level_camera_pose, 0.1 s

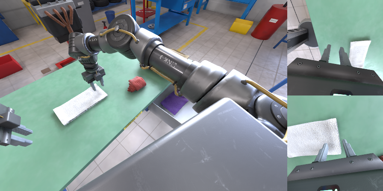R -281 516 446, -7 99 -8, 65 10 76, 47. L -376 363 98, 0 100 0, -50 0 87, 28. Base. Head -30 54. Camera 1364, 0 81 59, 100 0 0
R430629361493599492565510576047 L406591274500600500450500587028 B500500500 E500500

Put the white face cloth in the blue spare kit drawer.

R430634361493599492565510575047
